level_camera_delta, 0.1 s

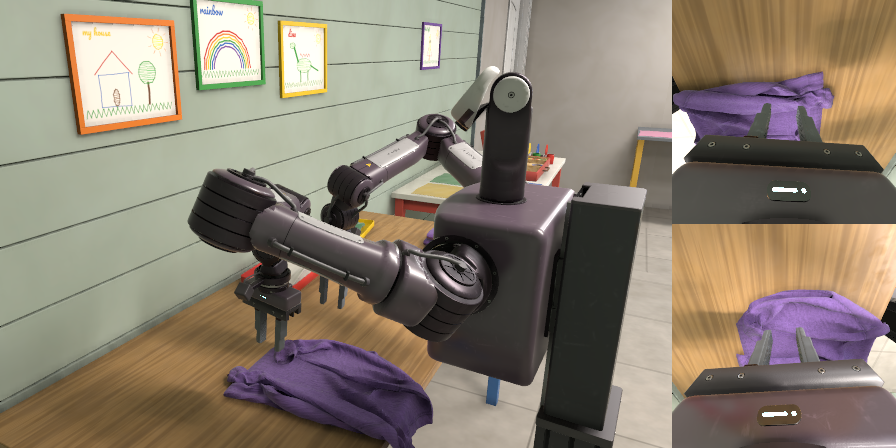R -7 557 1151, -8 100 3, 92 8 -39, 34. L -129 552 960, -7 100 4, -82 -8 57, 37. Base. Camera 1486, 0 31 95, 100 0 0

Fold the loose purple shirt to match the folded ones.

R504507501500486500506 L495502497499506500500 B500500500
